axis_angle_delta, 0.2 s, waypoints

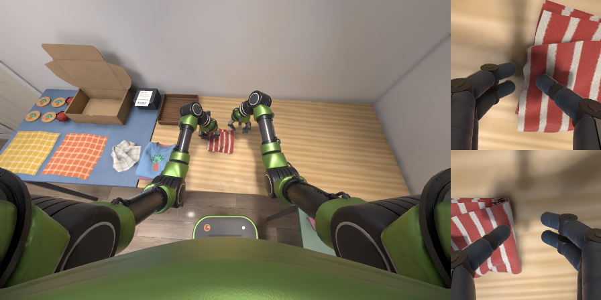R 611 -74 62, 0 0 -100, -12 -99 0, 34, tips 0 -26 146, 12 25 147, -12 25 147. L 587 89 27, 7 6 -100, -6 -100 -6, 22, tips 0 20 146, 12 -19 147, -12 -19 147. Base. Head 0 63. Camera 98 0 829, 45 0 -89, 0 -100 0

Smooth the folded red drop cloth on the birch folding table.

right position: 0.0 0.0 0.0; index: 0.0 0.0 0.0; middle: 0.0 0.0 0.0
left position: 0.0 -0.3 -0.1; gripper: 1.1; thumb: 0.0 -0.6 0.0; index: 0.0 0.5 0.0; middle: 0.0 0.5 0.0
base: 0.0 0.0 0.0
